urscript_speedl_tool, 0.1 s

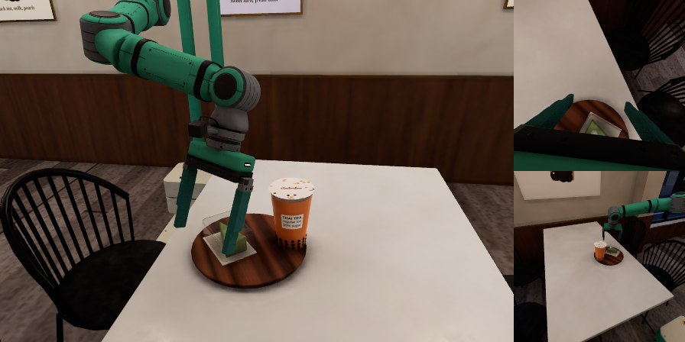R -114 397 558, -26 92 -30, -77 -1 63, 122. Camera 1249, -1 43 90, 100 3 0

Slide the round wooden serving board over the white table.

speedl(in_tool([-0.040, -0.024, 0.152, 0.00, 0.00, 0.00]), a=5)
rq_move(12)
